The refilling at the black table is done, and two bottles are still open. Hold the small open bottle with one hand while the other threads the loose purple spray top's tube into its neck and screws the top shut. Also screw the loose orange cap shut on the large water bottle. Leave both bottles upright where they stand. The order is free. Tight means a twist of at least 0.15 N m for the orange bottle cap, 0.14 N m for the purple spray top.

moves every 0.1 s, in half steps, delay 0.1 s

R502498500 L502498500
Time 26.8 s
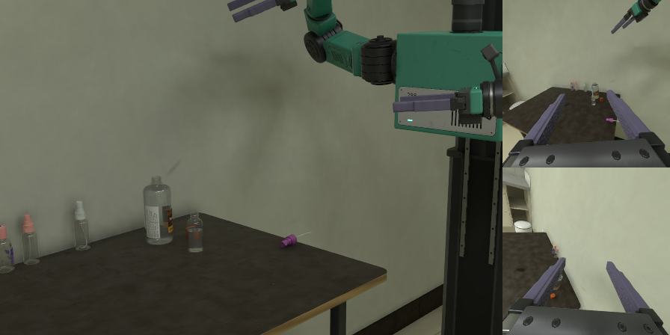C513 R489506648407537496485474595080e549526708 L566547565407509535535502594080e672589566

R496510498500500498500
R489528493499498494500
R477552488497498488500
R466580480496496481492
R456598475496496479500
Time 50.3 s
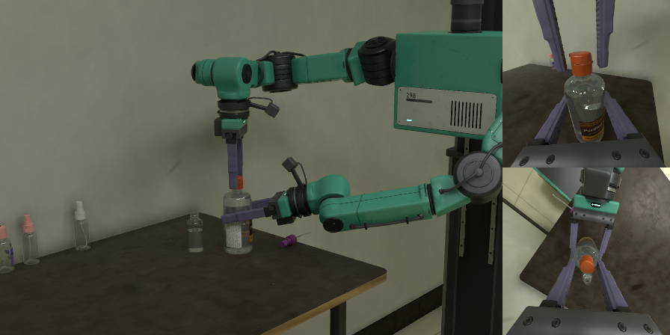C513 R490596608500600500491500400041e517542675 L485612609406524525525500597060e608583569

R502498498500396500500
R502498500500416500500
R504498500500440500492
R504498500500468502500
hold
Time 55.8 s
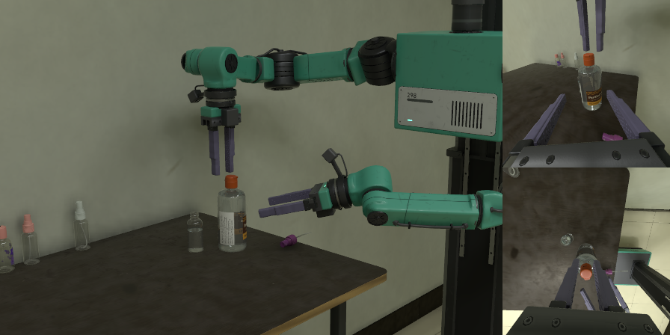C513 R481591618500600500575500566027e519541678 L506607604406525524525500597080e632595573

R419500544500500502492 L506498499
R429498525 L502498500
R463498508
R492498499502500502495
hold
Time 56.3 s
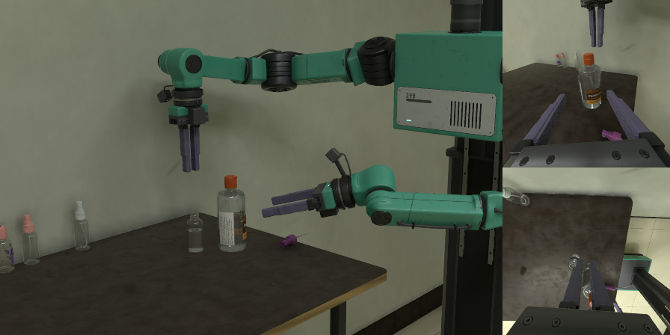C513 R465592626501600499575500566005e517541675 L507607603406525524525500597080e634596572

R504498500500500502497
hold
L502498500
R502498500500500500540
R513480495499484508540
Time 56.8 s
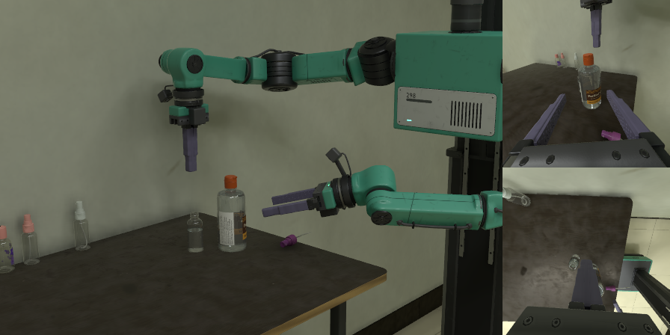C513 R465592627500600499575500566000e517541675 L507606604406524524525500597080e634596572

R531454489496456520540
R560452480497434530540
R590472467502418538500
R607494459508412543500
R611508459513412546534
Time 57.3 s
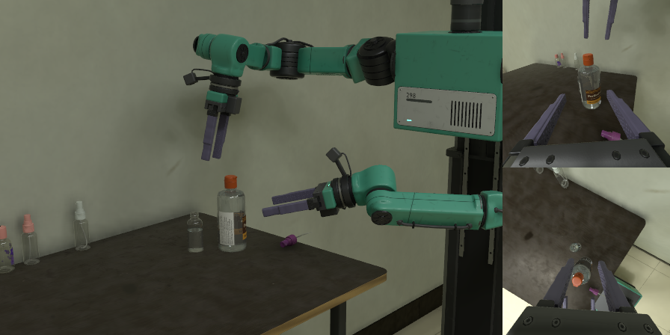C513 R479584621476597493529514595046e524536688 L507606604406524525525500597080e634596572

R590528467516420542500
R557550478517436534500
R529546489512458521500
R513520495505482509500
R504502498502496502500
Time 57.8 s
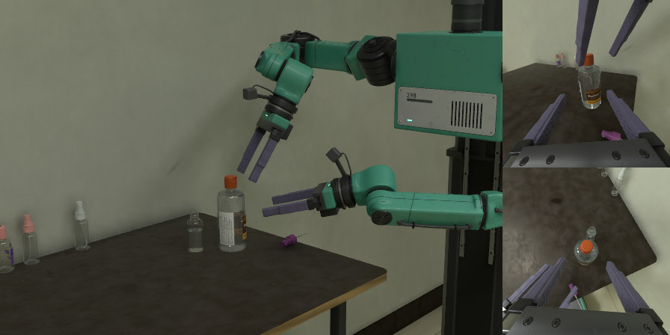C513 R496593615453587485469500595080e530531695 L507606604406524524525500597080e634596572

hold
hold
R496508500
R488524497
R479542492
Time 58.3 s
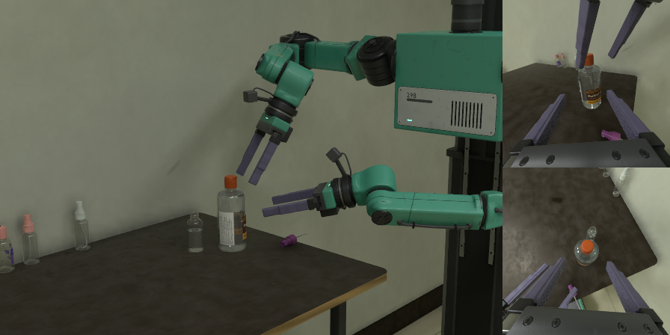C513 R495595614453587485469500595080e529531695 L507606604406524524525500597080e634596572

R471556489
R469558489
R473550491
R482536494
R490522497
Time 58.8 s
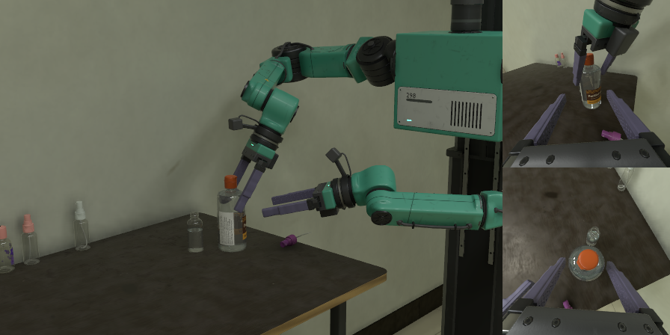C513 R487609612453587485469500595080e526537690 L507606604406525524525500597080e634596572

R494510497
hold
hold
R502498500500500500492
hold
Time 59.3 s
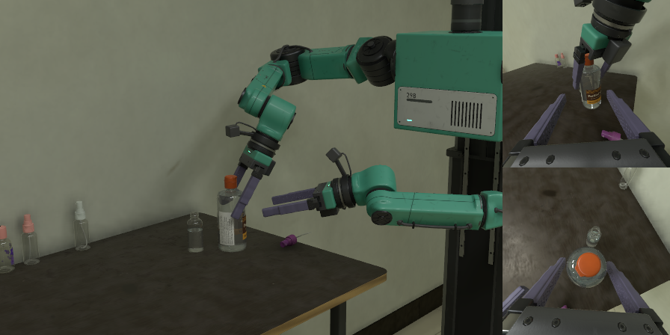C513 R486611611453587485469500595080e525539689 L507606604406524524525500597080e634596572

R502498500500500502492
R502496500500500502492
R504496500500500500492
R504498500500500500492
R502498500
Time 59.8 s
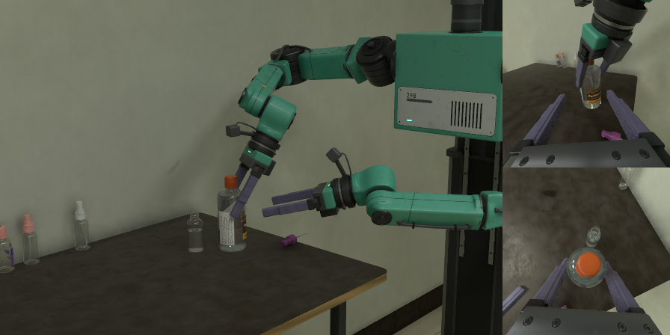C513 R486611611453587485469500595062e525539689 L507606604406524524525500597080e634596572

hold
R502498500500500500492
hold
hold
R502490500
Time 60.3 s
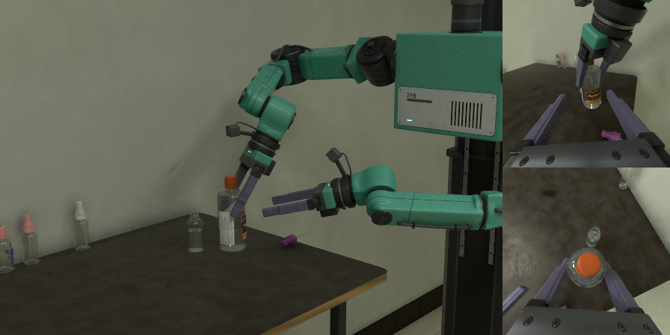C513 R486611611453587485469500595061e525539689 L507606604406524524525500597080e634596572

R500480502
R491472511
R477470526
R457478548
R441488564
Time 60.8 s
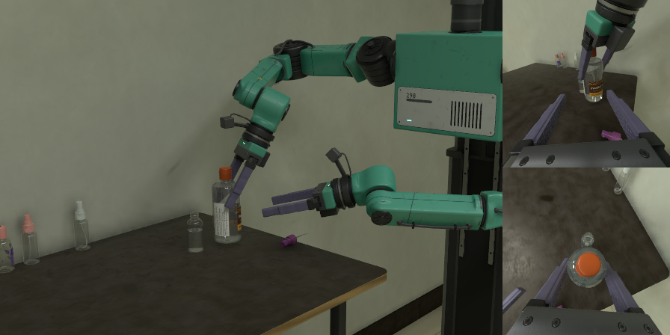C513 R482607615453587484469500595061e526536691 L507606604406524524525500597080e634596572

R429494561
R423496546
R417496526
R413494507
R410494493
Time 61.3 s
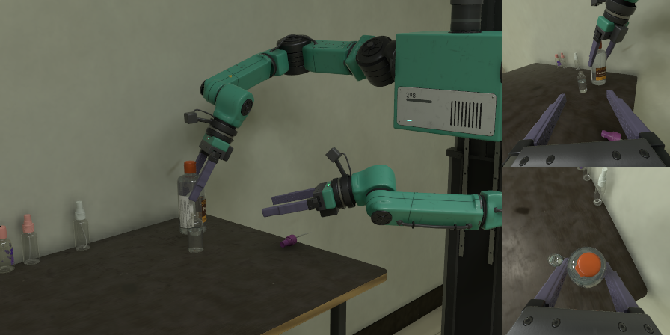C513 R460607628453587485469500595061e529533694 L507606604406525524525500597080e634596572

R415498483
R441508486
R469516491
R490516495
R502512498500500502519
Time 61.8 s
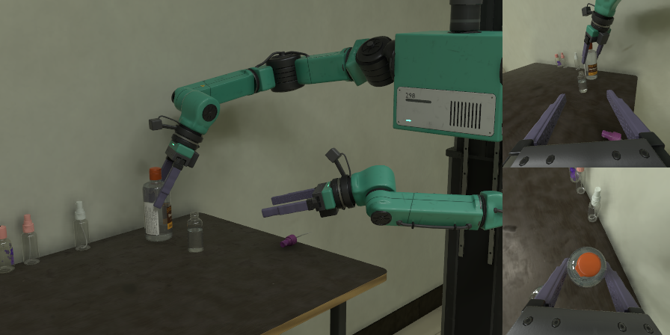C513 R443610625453587485469500595061e522543684 L507607604406525524525500597080e634596572

R504506498
hold
hold
hold
hold
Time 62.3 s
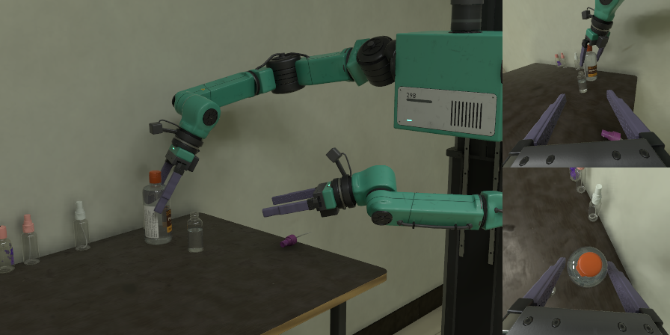C513 R443612625452587484469500595080e522544684 L507606604406524524525500597080e634596572

R504496500
hold
hold
R508486501 L517502492500498498500
R516472504 L536504480498496496500
